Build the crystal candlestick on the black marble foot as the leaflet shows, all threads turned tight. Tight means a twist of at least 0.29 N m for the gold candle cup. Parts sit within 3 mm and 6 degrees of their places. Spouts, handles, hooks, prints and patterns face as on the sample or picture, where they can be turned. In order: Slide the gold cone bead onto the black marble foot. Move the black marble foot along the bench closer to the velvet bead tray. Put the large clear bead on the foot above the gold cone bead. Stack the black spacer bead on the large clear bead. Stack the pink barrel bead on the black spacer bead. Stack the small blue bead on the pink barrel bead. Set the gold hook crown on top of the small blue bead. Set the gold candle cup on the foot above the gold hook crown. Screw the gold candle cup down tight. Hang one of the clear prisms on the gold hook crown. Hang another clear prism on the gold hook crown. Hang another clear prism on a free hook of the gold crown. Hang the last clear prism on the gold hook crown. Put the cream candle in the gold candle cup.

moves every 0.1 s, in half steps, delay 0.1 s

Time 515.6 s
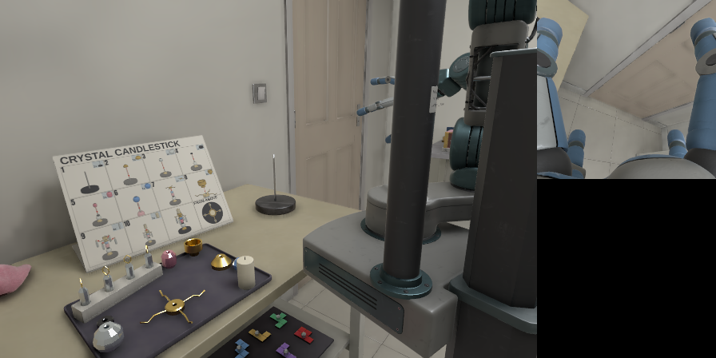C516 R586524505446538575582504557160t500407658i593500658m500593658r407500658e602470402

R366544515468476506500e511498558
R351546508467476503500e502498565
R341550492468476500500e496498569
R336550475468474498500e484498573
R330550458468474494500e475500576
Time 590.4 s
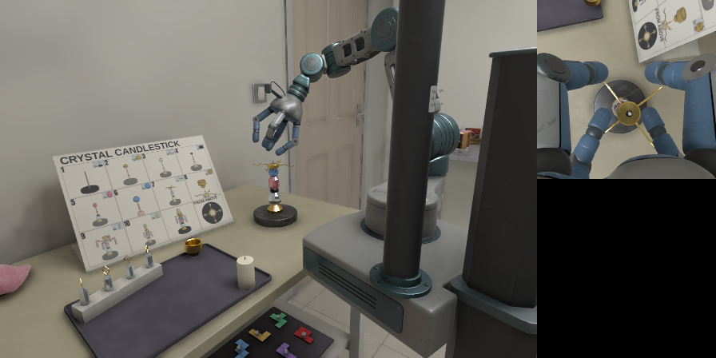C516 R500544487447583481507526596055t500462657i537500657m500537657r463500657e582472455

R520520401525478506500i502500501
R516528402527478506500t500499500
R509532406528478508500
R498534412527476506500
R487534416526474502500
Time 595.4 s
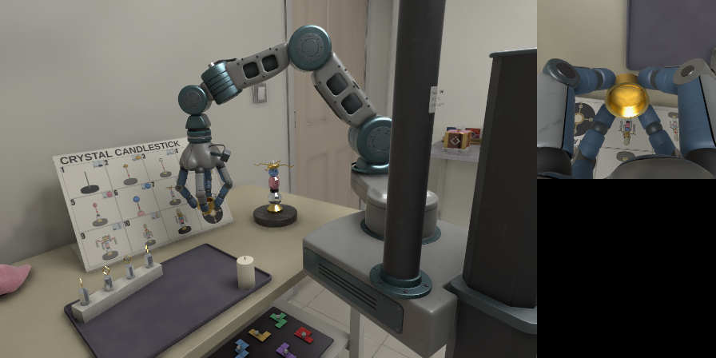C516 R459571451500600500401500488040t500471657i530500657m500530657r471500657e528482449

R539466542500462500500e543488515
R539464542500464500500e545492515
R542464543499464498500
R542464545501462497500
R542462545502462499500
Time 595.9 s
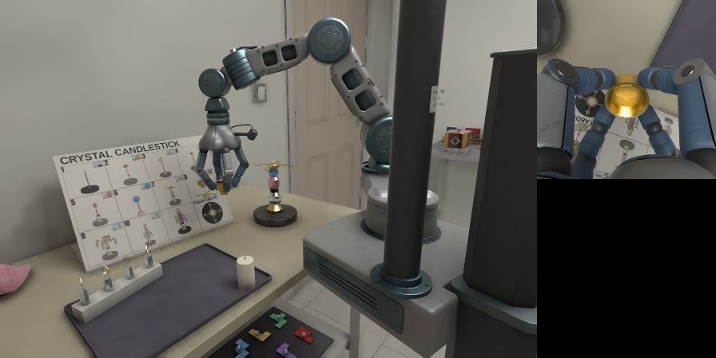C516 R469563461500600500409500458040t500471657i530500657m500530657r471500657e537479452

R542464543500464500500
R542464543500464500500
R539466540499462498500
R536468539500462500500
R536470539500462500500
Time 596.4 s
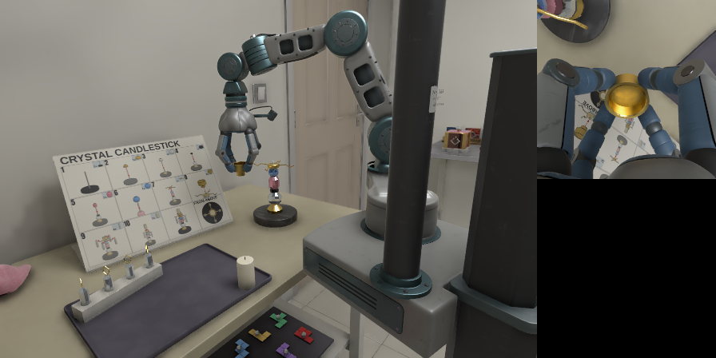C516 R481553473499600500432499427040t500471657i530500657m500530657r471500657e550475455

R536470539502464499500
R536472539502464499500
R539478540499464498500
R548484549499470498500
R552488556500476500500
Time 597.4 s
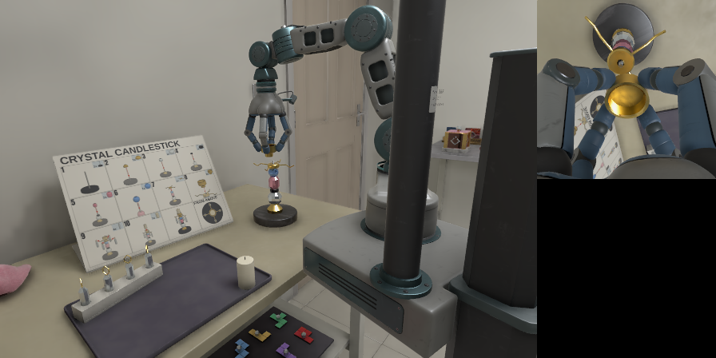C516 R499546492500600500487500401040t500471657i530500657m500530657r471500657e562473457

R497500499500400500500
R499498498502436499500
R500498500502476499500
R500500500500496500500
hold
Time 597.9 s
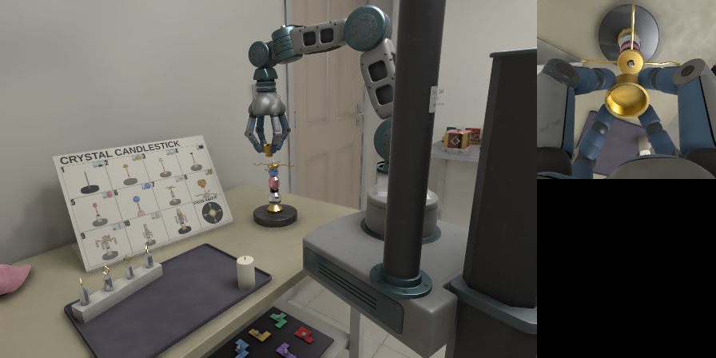C516 R499546492500600500544500410040t500471657i530500657m500530657r471500657e562473457

hold
R506498506
R511500513
R512504517
R511508515
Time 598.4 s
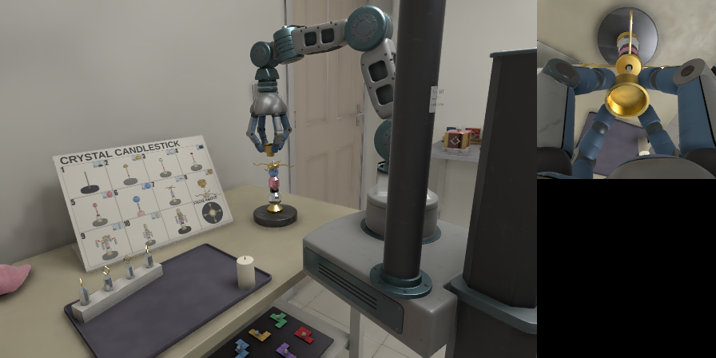C516 R501546494500600500543500410040t500471657i530500657m500530657r471500657e562473457

R508512510
R506514506
R503516503
R503516501
R500516500
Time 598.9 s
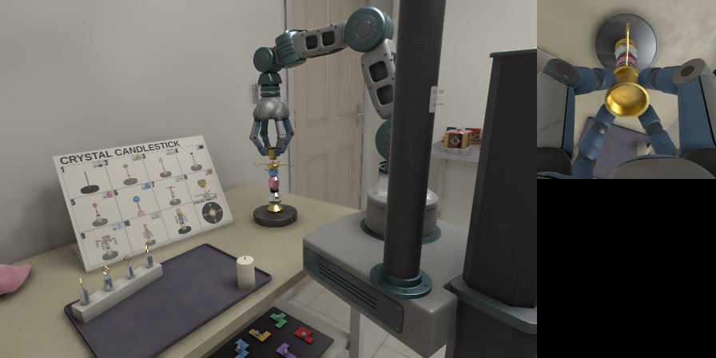C516 R502550496500600500543500410040t500471657i530500657m500530657r471500657e563474458

R500514500500506500500
R500508500500542500500
R502504499500582500500e503506501
R502504499500604500500
R502504499500608500500
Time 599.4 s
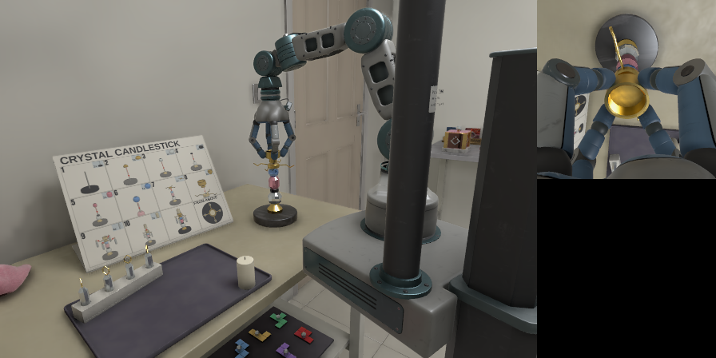C516 R502552496500600500506500400040t500471657i530500657m500530657r471500657e562474458

R500504500500608500500
R500504500500608500500
R500504500500608500500
R500504500498608501500
R500504500498608501500
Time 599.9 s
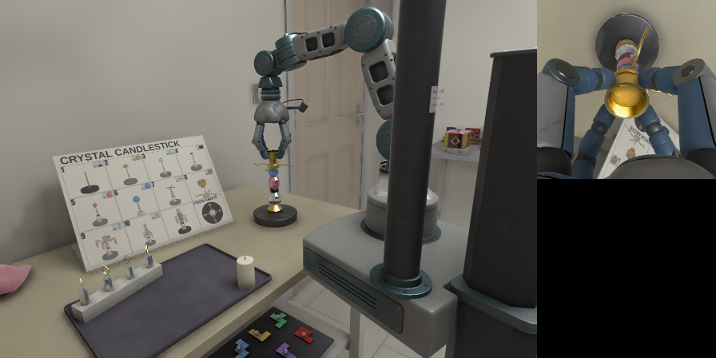C516 R502552496499600500415500448040t500471657i530500657m500530657r471500657e563474458

R500504500499608498500
R499504498499608498500
R500504500500608500500e501506502
R500504500500608500500
R500504500500608500500
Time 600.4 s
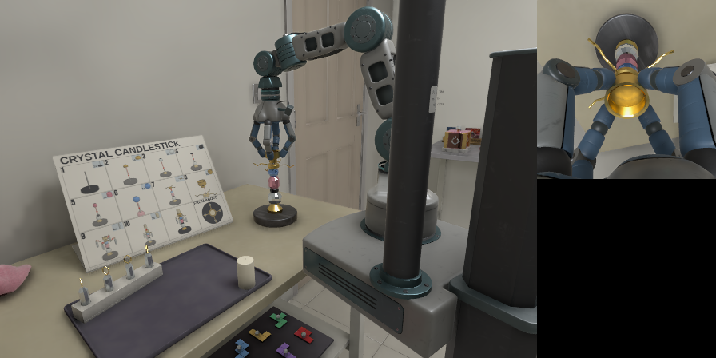C516 R502552496500600501409500542040t500471657i530500657m500530657r471500657e562474458

R500504500498608501500t500508497m500485494r516500493
R500504500498608501500
R500504500500608500500
R500504500500608500500
R500504500500608500500
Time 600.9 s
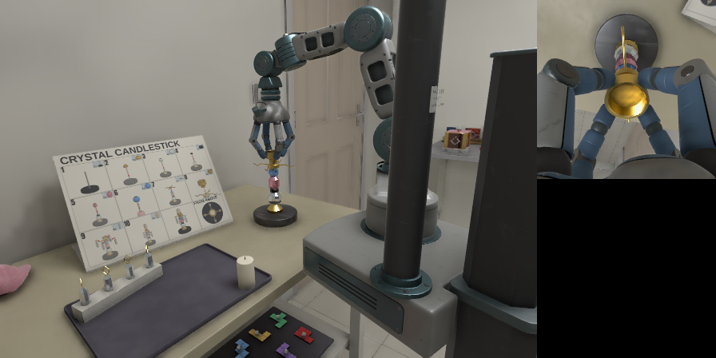C516 R502552496500600500484500599040t500471657i530500657m500530657r471500657e562473458

R500504500500606500500
R500504500500606500500
R500504500500608500500
R500504500498608501500
R500504500498608501500e501504504
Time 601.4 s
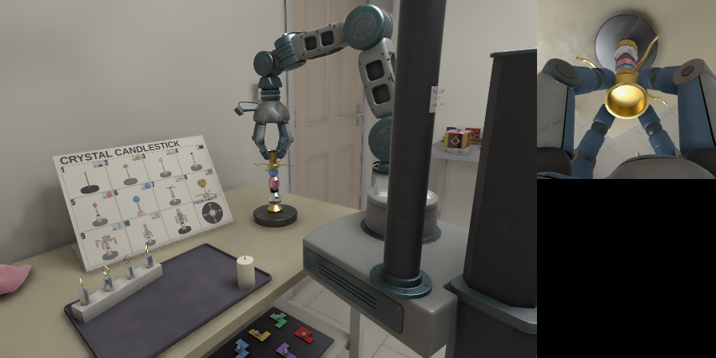C516 R502552496500600500566500575040t500471657i530500657m500530657r471500657e562472458

R500504500500608500500
R500504500500608500500
R500504500500608500500
R502504499500600500500
R502504499500564500500
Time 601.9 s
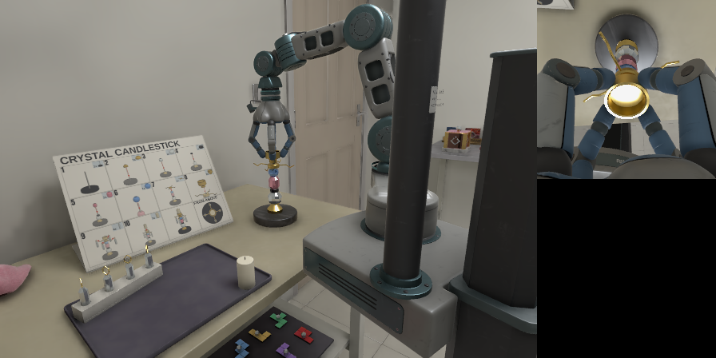C516 R502552496500600500599500488040t500471657i530500657m500530657r471500657e562472458

R500504500500526500500
hold
hold
R502504499497492499500t500506498i488500496m500489496r512500496
R502504499497478499500t500502500i496500499m500496499r504500499
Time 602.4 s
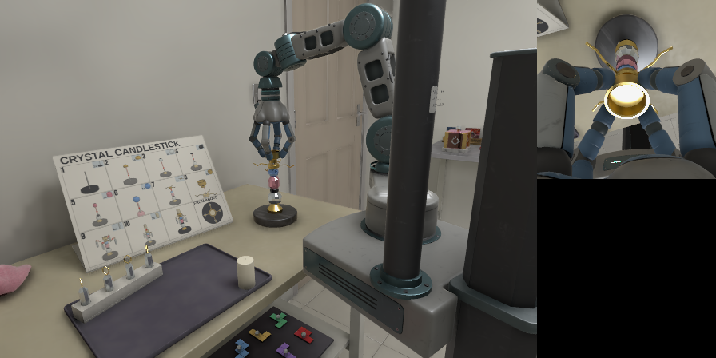C516 R502552496500600500595500469040t500470657i530500657m500530657r471500657e562472457

R500504500500444500500t500499500i501500500m500501500r499500500
R502504499500410500500t500497500i503500500m500503500r497500500
R502504499500392500500t500495500i505500500m500505500r495500500
R500504500500388500500t500494500i506500500m500506500r493500500
R500500500500388500500t500494500m500504500
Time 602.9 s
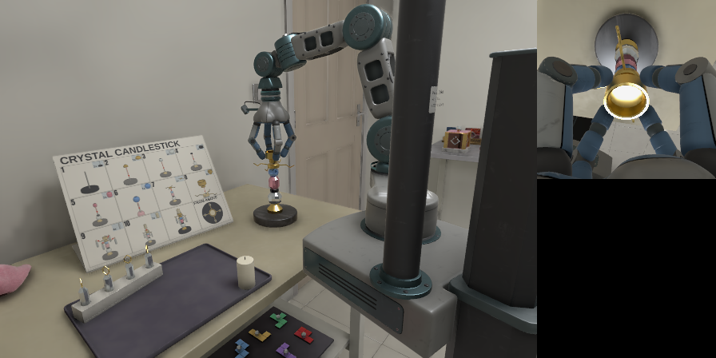C516 R502553496500600500589500545050t500465657i535500657m500535657r466500657e562472458

R500498500500390500500t500498500r497500500
R500500500500390500500i501500500
R500500500500390500500e505506503
R500500500500390500500
R500500500500390500500
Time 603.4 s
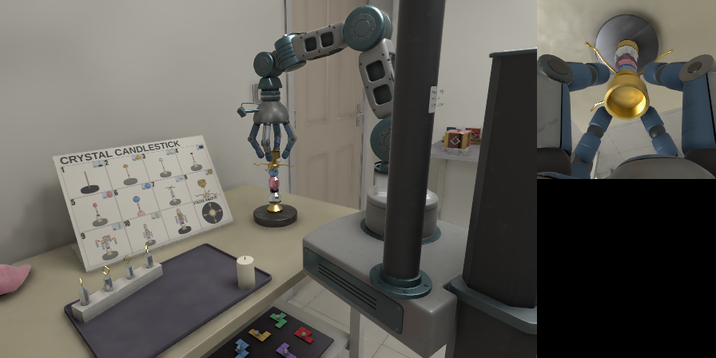C516 R502552496500600500519500598054t500463657i537500657m500537657r463500657e562473458

R498500501500390500500
R500500500500390500500
R502498499500390500500
R500498500500390500500
R498500501500390500500
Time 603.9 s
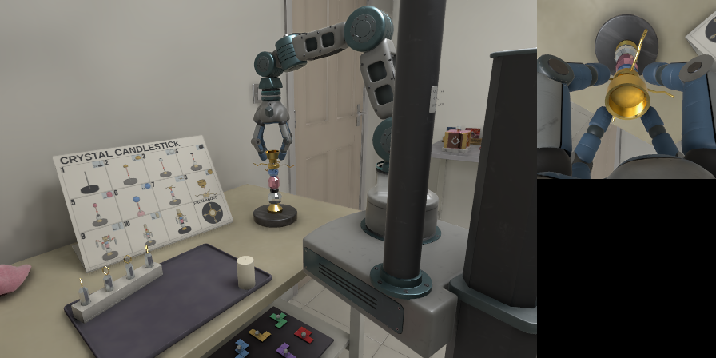C516 R502552496500600500420500560054t500463657i537500657m500537657r463500657e562473458

R500500500500390500500
R500500500500390500500
R500500500502390499500
R500500500502390499500
R500498500500390500500e503510503
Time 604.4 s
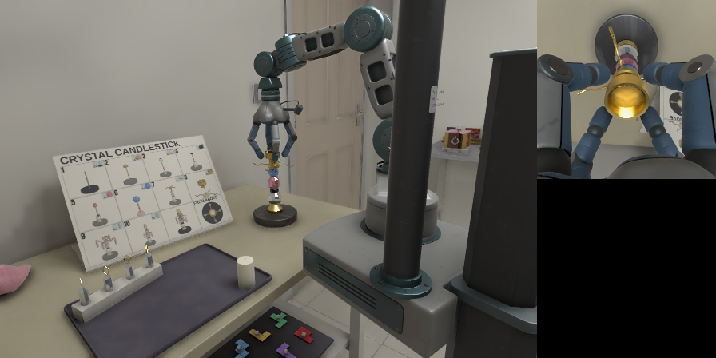C516 R502552496500600500407500464054t500463657i537500657m500537657r463500657e562473458

R500498500500392500500
R502500499500392500500
R499500498500390500500
R500500500500390500500
R500500500500390500500
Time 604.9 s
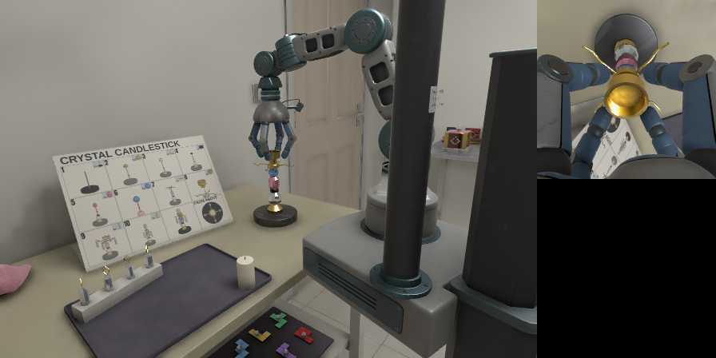C516 R502552496500600500471500404054t500463657i537500657m500537657r463500657e563474459

R500500500500396500500t500505500i494500500m500495500r506500500
R500500500502426499500t500511500i488500500m500489500r512500500
Rt500511500i488500500r512500500
R500500500500530500500t500501500i497500499m500498500r503500499
R500502500500578500500t500502498i495500497m500494497r507500496
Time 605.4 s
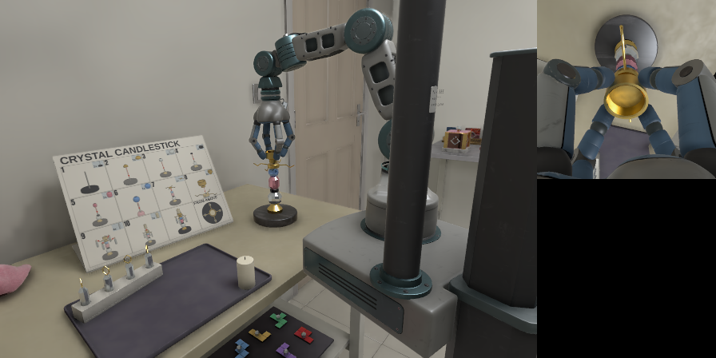C516 R502552496500600500530500405043t500469658i530500659m500531658r468500659e563474458

R500502500500602500500t500506496i490500495m500489495r512500494
R500500500500606500500
R500500500500606500500m500490496
R500498500500606500500
R500498500500606500500e503504501
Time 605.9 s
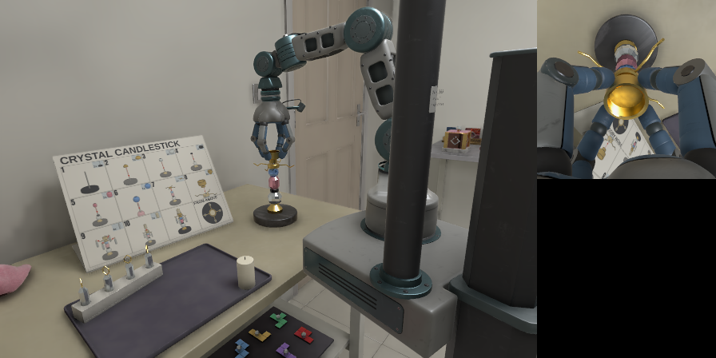C516 R502552496500600500443500418042t500469656i530500657m500531657r469500657e562474458

R500498500500606500500
R500498500500606500500
R500500500500606500500
R500498500500606500500
R500498500500606500500
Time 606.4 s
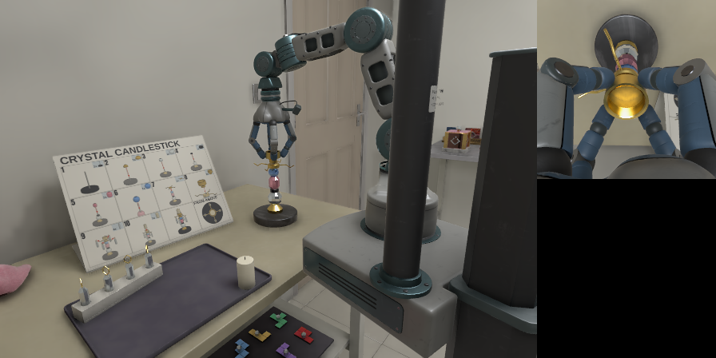C516 R502552496500600500401500511042t500469656i530500657m500531657r469500657e562474458

R500500500500606500500
R500498500500606500500
R500498500500606500500
R500498500500606500500
R502498499500606500500e503504501
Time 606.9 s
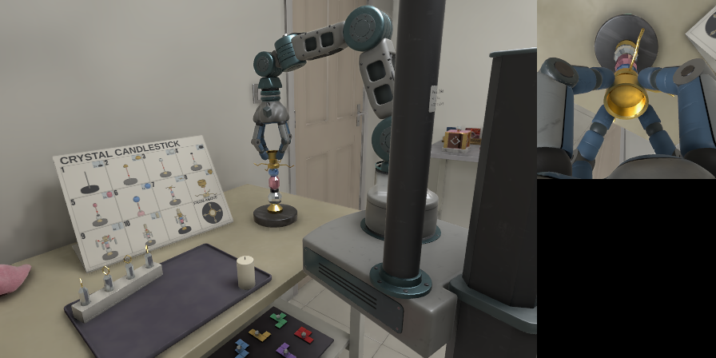C516 R502552496500600500445500583042t500469656i530500657m500531657r469500657e562473458

R502500499500606500500
R502498499500604500500
R500500500500604500500
R502500499500606500500
R502498499500606500500
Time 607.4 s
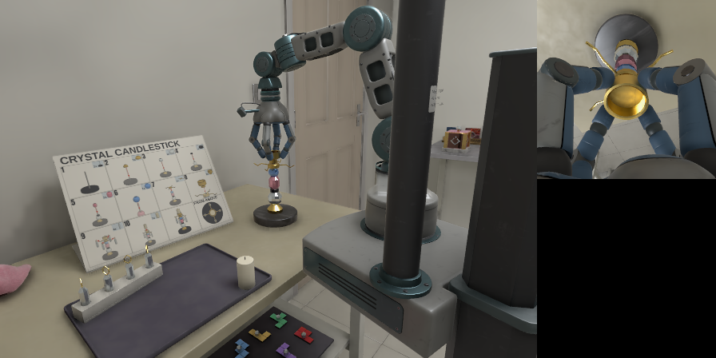C516 R502552496500600500546500589042t500469656i530500657m500531657r469500657e562473458

R500498500500606500500
R502498499500606500500
R501498497500606500500
R499500498500606500500
R500500500500606500500e503502501
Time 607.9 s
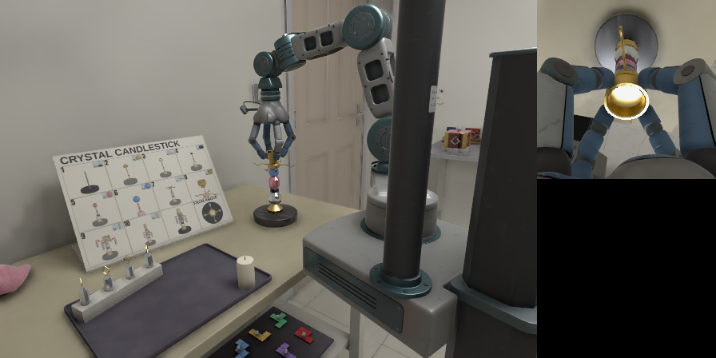C516 R502552496500600500598500521042t500469656i530500657m500531657r469500657e561472458

R499498498500598500500
R501498497500562500500
R499500498500524500500
hold
hold
